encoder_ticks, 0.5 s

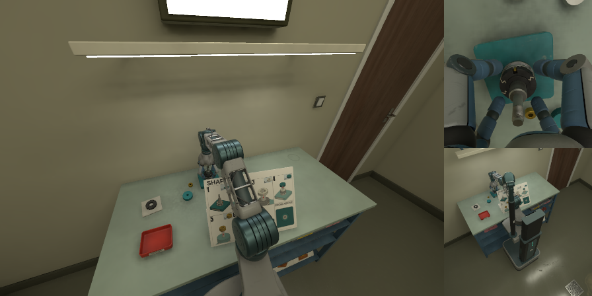R joints 13 -18 45 67 0 68 -121, 711 -3 69, 0 0 -100, -57 82 0, 68, tips 0 -43 157, 43 0 157, 0 44 157, -43 0 157. Torso joints 585. Base. Camera 24 135 726, 79 -26 -56, -32 -95 0
2200,1848,2565,2807,2051,2821,670,68,0,-43,157,43,0,157,0,44,157,-43,0,157,585,0,0,2048

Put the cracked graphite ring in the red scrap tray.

2202,1847,2563,2809,2051,2819,670,57,0,-36,157,38,0,157,0,38,157,-38,0,157,585,0,0,2048
